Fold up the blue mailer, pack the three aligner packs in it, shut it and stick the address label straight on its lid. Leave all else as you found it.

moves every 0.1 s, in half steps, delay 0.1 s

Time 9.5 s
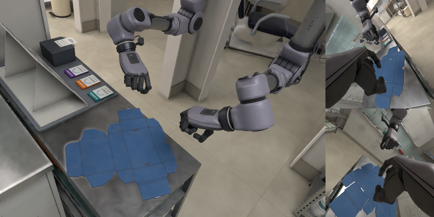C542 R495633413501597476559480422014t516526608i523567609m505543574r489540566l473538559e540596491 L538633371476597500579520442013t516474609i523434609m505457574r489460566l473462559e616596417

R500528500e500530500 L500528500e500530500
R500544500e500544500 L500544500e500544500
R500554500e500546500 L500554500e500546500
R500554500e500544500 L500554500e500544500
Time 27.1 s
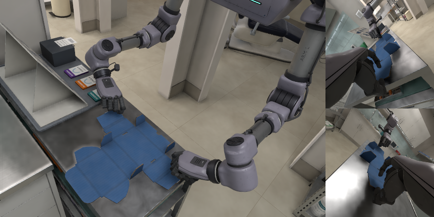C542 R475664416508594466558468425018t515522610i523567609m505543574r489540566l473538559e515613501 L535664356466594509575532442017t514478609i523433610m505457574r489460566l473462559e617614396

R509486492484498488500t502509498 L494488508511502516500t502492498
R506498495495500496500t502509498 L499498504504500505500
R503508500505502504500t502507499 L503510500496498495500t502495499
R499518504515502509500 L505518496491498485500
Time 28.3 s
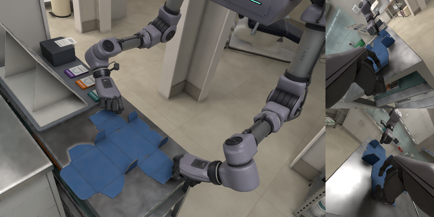C542 R473665418502596473558477422013t516527608i523567609m505543574r489540566l473538559e516613500 L537665353473596503578524442013t516473608i523433610m505457574r489460566l473462559e617614397

R540444458492498497500 L456444537505502506500
R550456452490498500500 L442454539508502503500
R552468462486496505500 L441466530511502496500
R548482481481494515500 L443476511514504488500
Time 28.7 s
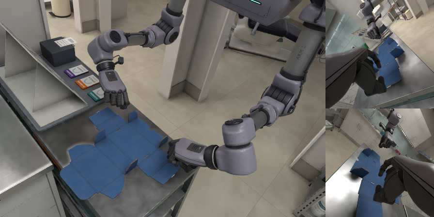C542 R480653411503595468558472424014t515527608i523567609m505543574r489540566l473538559e521614497 L530653359470595506576528442013t516473608i523433610m505457574r489460566l473462559e611615402

R542490497477492523500 L446484494518506483500
R541496506476492527500 L451488485519506479500
R538496509474492528500 L451490482518506476500
R537498511474492528500 L451490482518506476500
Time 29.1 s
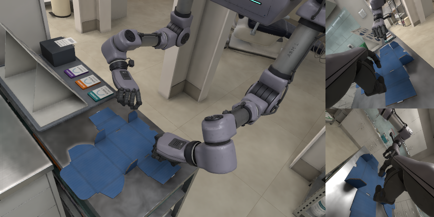C542 R488650409492589455566471431014t515527608i523567609m505543574r489540566l473538559e533615499 L519650360481597518577526442013t516473608i523433610m505457574r489460566l473462559e595612397

R537498511475492529500 L452490480518506476500
R538498509475492529500 L452490480520506478500
R537498508475490529500 L452492480519506479500
R537498508472490529500 L451492482517506478500
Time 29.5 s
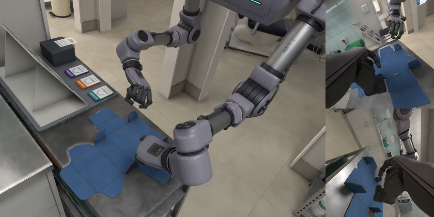C542 R496649410478576439575474440014t515527608i523567609m505543574r489540566l473538559e546613505 L510648357498595532579521442013t516473608i523433610m505457574r489460566l473462559e579604386

R534498509475492526500 L455492483516504479500
R524500506484496518500 L470494490511504486500
R509500502
hold
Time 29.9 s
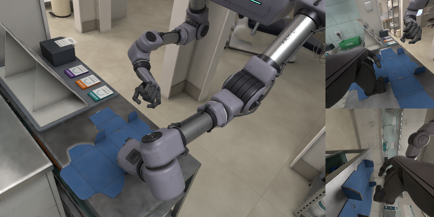C542 R502648411469561427583479448014t515527608i523567609m505543574r489540566l473538559e554610510 L502646354513590542579517441013t516473608i523433610m505457574r489460566l473462559e565591375

hold
L500500500
hold
L501500498
hold
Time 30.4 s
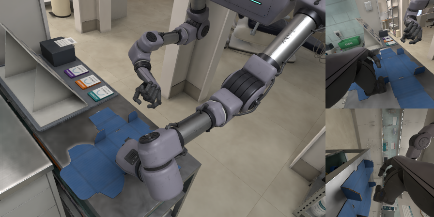C542 R502648411469561427583479448014t515527608i523567609m505543574r489540566l473538559e554610510 L502646354513590542579516441013t516473608i523433610m505457574r489460566l473462559e565591375

hold
hold
B500499500
B501490503
B503476507
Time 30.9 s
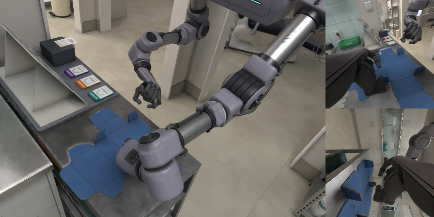C542 R502648411469561427583479448014t515527608i523567609m505543574r489540566l473538559e554610511 L502646354513590542579516441013t516473608i523433610m505457574r489460566l473462559e565591375

B505464511
B506462511
B505472508
hold
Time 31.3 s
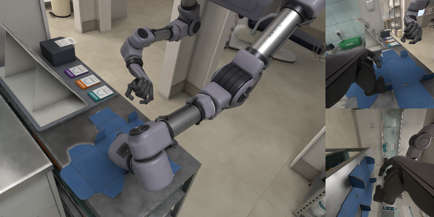C542 R493648417471561426584480450014t515527608i523567609m505543574r489540566l473538559e543610517 L494646360512590542580517443013t516473608i523433610m505457574r489460566l473462559e557591382

hold
hold
hold
L497498500
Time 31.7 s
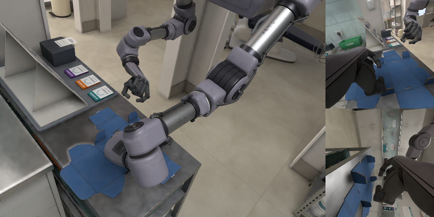C542 R491648417471561426584479451014t515527608i523567609m505543574r489540566l473538559e540610518 L493646360512590542581516443013t516473608i523433610m505457574r489460566l473462559e555591383

hold
hold
hold
R482502500510504490500 L527506502491498508500
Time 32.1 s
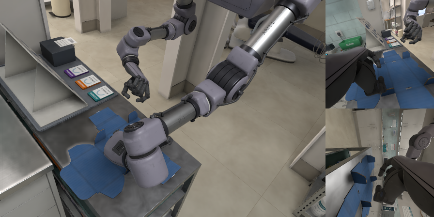C542 R491648418471561426584479450014t515527608i523567609m505543574r489540566l473538559e540610518 L493646360512590542581516443013t516473608i523433610m505457574r489460566l473462559e555591383

R463506501522508479500 L557512503483494514500
R455508501529508475500 L576518506479492519500
R455508501529508475500 L574514504479494519500
R453506500529510475500 L573514503479494519500
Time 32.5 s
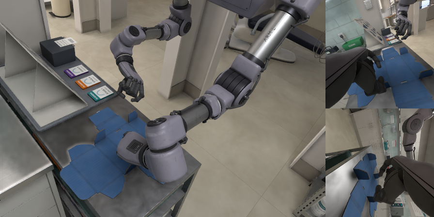C542 R485650418476573435580476445014t515527608i523567609m505543574r489540566l473538559e533612516 L502648360502594533581518444013t516473608i523433610m505457574r489460566l473462559e567602391

R452506502529510475500 L574516504479494519500
R453508503529510475500 L574516504479494519500
R453508500529508475500 L571516505479494519500
R453508500529508475500 L571516505479494519500
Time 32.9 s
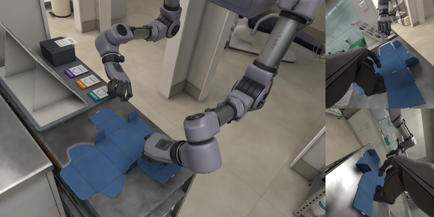C542 R476652419488587453571474435014t515527608i523567609m505543574r489540566l473538559e519614512 L516651360488598518581520445013t516473608i523433610m505457574r489460566l473462559e587611400

R455512501529508477500 L569520505479494516500
R459534505524508484500 L560538500483494512500
R466556506519506490500 L545558496488496505500
R479570506514504499500 L526572493491498498500
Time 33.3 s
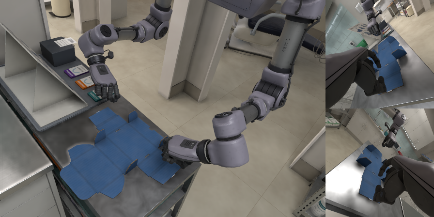C542 R467656420501596471563477426014t515527608i523567609m505543574r489540566l473538559e507614506 L529656360476597503581522445013t516473608i523433610m505457574r489460566l473462559e608614406

R492570504511502506500 L509572495492498494500
R500556500508502506500 L500556500494498492500
R505536497506502505500 L496536505495500493500
R509516492 L491516508498500496500
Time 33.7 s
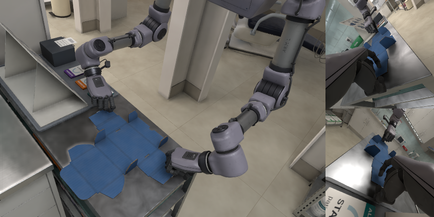C542 R464669422500598479562483423014t515526608i523567609m505543574r489540566l473538559e507614501 L533669359479598497582517446013t516473608i523433610m505457574r489460566l473462559e608614408

R515512491502500501500 L490504510498500496500
R511502493506500505500 L491496511496498492500
R507488495509502508500t501499501i500500501 L491490511493498489500t499501501i500499500
R507482495498500499500 L493482505500500500500
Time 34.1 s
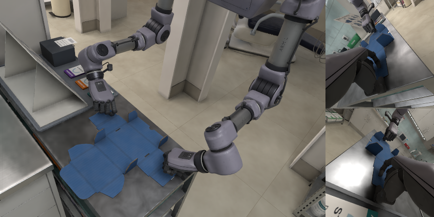C542 R466671420496598483562489422015t515526608i523567609m505543574r489540566l473538559e510615497 L531671360483598495583512445014t516474609i523434610m505457574r489460566l473462559e604615411

R505478497485498487500t501502499 L496478505510502516500t500499499
R505476497476496482500 L496474505517504527500t501497499
R507474495471494479500t501504498 L496474507520504529500t501496498
R509474495469494477500 L494474508521504531500
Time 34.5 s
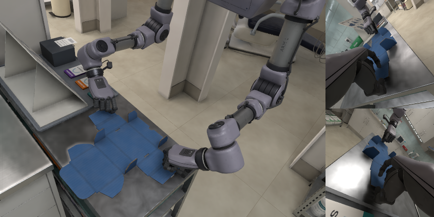C542 R467667420501597476562481424017t515523610i523567610m505543574r489540566l473538559e508615500 L530667361476597499581520445017t514477610i523433610m505457574r489460566l473462559e607614409

R511474493472496477500t502506498 L492476509520504529500t502494498
R509480495477496481500 L494480508515504526500t502494498
R508486496485498487500t502506499 L494486508512502517500
R504496498494500495500t502506499 L498496506505500507500t502495499
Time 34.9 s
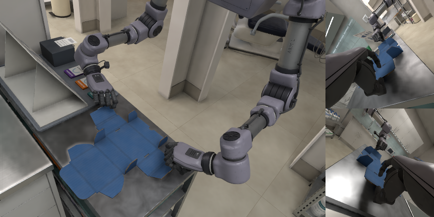C542 R468662418516590459560459431016t515524608i523567610m505543574r489540566l473538559e501613507 L529662363458590512574541446015t515475608i523433610m505457574r489460566l473462559e614612403

R503506500503502503500 L503506500498500496500
R497516503512502510500 L505516497491498485500t501497500
R496522505520502517500t501503500 L507524495487496479500
R495526506523504516500 L507528495486496476500
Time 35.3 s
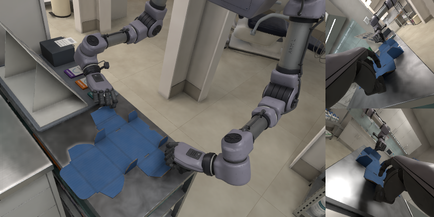C542 R468663418514591460560460431013t516527607i523567610m505543574r489540566l473538559e501613506 L529663362459591511574540446012t516472607i523433610m505457574r489460566l473462559e614613403

R495526506520504514500 L507526495488496480500t501498501
R491516508512502510500t501503501 L508516494491498485500t501498501
R490500510 L510500490t501498501
R492468506 L506468492t500499501
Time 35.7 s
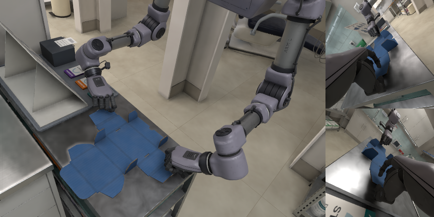C542 R466668420505596472562475425012t516528608i523567610m505543574r489540566l473538559e505614503 L532668360472596502580524445012t516472608i523433610m505457574r489460566l473462559e610614407

R503442497498500499500t499498500 L497442500502500501500t499502501
R523434478497500497500t499497500 L478436521503500505500t499503500
R540444461494500495500t499497500 L456444534505500507500
R551454457490498500500 L443454538507502504500
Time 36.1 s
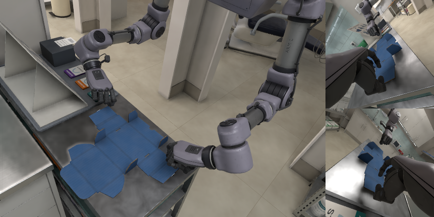C542 R467658420505596472562475425012t516528608i523567610m505543574r489540566l473538559e505614504 L531658361471596502580525445013t516472609i523433610m505457574r489460566l473462559e611614407

R551468464485496506500 L439464527510504498500
R549480481480494515500 L443476510513504490500
R543490499478492521500 L450484492518506484500
R539494509474492525500 L450488482521506478500
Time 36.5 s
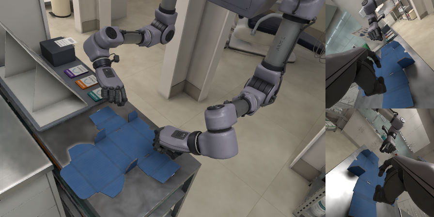C542 R477651412502593463564470429014t516527608i523567610m505543574r489540566l473538559e516615499 L519651367473596509579528446014t515474608i523433610m505457574r489460566l473462559e598615410

R538496511473492527500 L451490478521506478500
R537498512473492527500 L453490479521506478500
R538498511473490527500 L454490480519506480500
R535498511473490527500 L453490479518506478500
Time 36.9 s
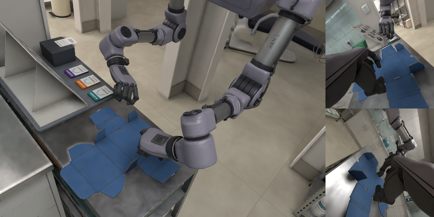C542 R484649413487583446574471439014t516527608i523567610m505543574r489540566l473538559e529614506 L510649364489596525581524446014t515474608i523433610m505457574r489460566l473462559e581610400

R537498512473492527500 L451490478519506477500
R537498512473492527500 L453492479519506477500
R534500510476492526500 L457492480517504480500
R522500505484494516500 L472494490510502488500
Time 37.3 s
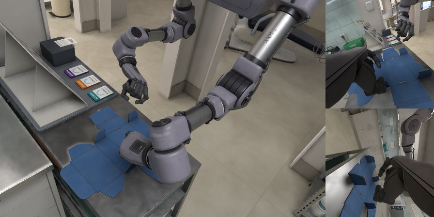C542 R491648415476568430583476449014t516527608i523567610m505543574r489540566l473538559e540611513 L500647360505592538582518445014t515474608i523433610m505457574r489460566l473462559e565600388

R509500502493498505500
hold
hold
hold
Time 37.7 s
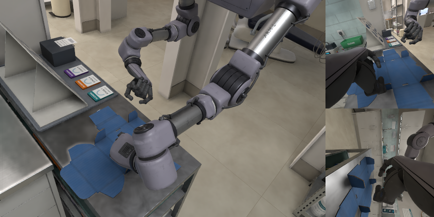C542 R494648416473561425585479452014t516527608i523567610m505543574r489540566l473538559e543610515 L497646359511590542582516445014t515474608i523433610m505457574r489460566l473462559e559594384

hold
R480502502512504492500 L526506500492498506500
R461506504524508481500 L551512504483496514500
R448506506529510475500 L569518508479496519500
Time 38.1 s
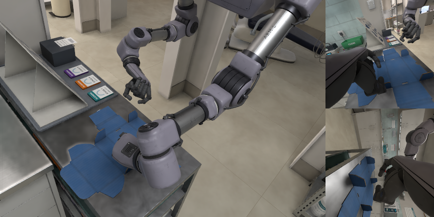C542 R491648416474565429584478450014t516527608i523567610m505543574r489540566l473538559e542610515 L500646358508592539582516445014t515474608i523433610m505457574r489460566l473462559e561596385

R447508508529510475500 L568516509478496521500
R447508505530510476500 L566514508479496519500
R448508504530510476500 L565514507479494519500
R448508504529510475500 L565516507479494519500
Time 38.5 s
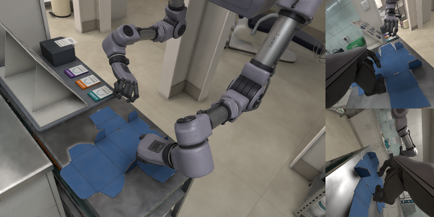C542 R481651418484582446576475439014t516527608i523567610m505543574r489540566l473538559e528613513 L513650360493597524581519445014t515474608i523433610m505457574r489460566l473462559e579608395

R447508505529510475500 L566516508479496519500
R448510506530510476500 L566516508479496519500
R449512505529510477500 L561520504480496518500
R454532506524508484500 L556538502483496512500
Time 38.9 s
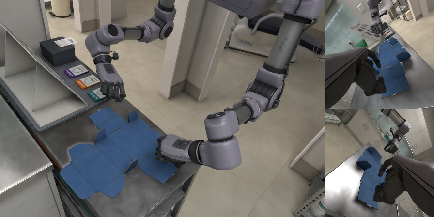C542 R471653420497593465566476429014t516527608i523567610m505543574r489540566l473538559e513614508 L525653360479597509580522445014t515474608i523433610m505457574r489460566l473462559e599613403

R464554509519506490500 L541558498485496506500
R480570509514504499500 L525572495490496500500
R491572505512504505500 L511574496492498494500
R500556500508502506500 L500556500496500492500
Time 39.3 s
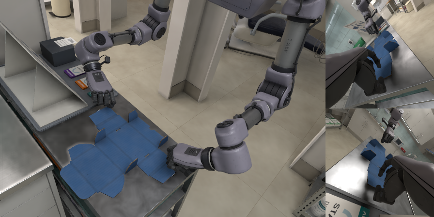C542 R465665422501597477562481424014t516527608i523567610m505543574r489540566l473538559e505614503 L533665359476597499581519445014t515474608i523433610m505457574r489460566l473462559e610614407

R504536495505500507500 L495538503495500493500
R509518492503500505500 L491518508
R514512493503500503500 L488504511498498496500
R509500495507502504500 L490496512496498492500
